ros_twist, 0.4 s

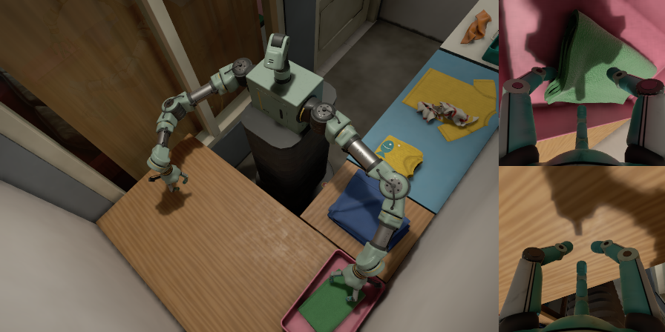R 592 -215 906, 0 0 -100, -87 -49 0, 33, tips 0 -24 147, 21 12 147, -21 12 147. L 449 642 827, 38 -7 -92, 61 77 19, 85, tips 0 50 147, 44 -25 147, -44 -25 147. Base. Camera 658 605 2204, -24 -41 -88, -67 73 -16

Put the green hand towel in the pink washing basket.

right_twist: {linear: {x: 0.000, y: 0.000, z: 0.000}, angular: {x: 0.00, y: 0.00, z: 0.00}}
right_gripper: {position: 0.032}
right_thumb: {thumb_x: 0.000, thumb_y: 0.000, thumb_z: 0.000}
right_index: {index_x: 0.000, index_y: 0.000, index_z: 0.000}
right_middle: {middle_x: 0.000, middle_y: 0.000, middle_z: 0.000}
left_twist: {linear: {x: -0.008, y: 0.000, z: 0.025}, angular: {x: 0.00, y: 0.00, z: 0.00}}
left_gripper: {position: 0.085}
left_thumb: {thumb_x: 0.000, thumb_y: 0.000, thumb_z: 0.000}
left_index: {index_x: 0.000, index_y: 0.000, index_z: 0.000}
left_middle: {middle_x: 0.000, middle_y: 0.000, middle_z: 0.000}
cmd_vel: {linear: {x: 0.000, y: 0.000}, angular: {z: 0.000}}
